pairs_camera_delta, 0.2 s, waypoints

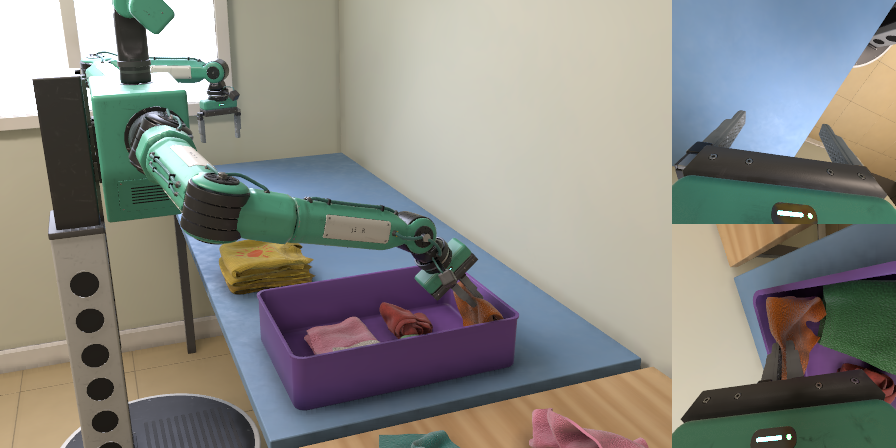R 271 145 1391, 63 62 46, -70 71 0, 8. L -373 -283 2280, 1 94 34, -84 20 -51, 110. Base. Camera 740, -2 -94 -34

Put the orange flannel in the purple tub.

R: position x=-35 y=+16 z=-7 rotation rx=+0.1 ry=-0.1 rz=-0.1 grip=-3 | L: position x=+0 y=+0 z=+0 rotation rx=+0.0 ry=+0.2 rz=-0.1 | base forward=+0 left=+0 turn_left=+0.0
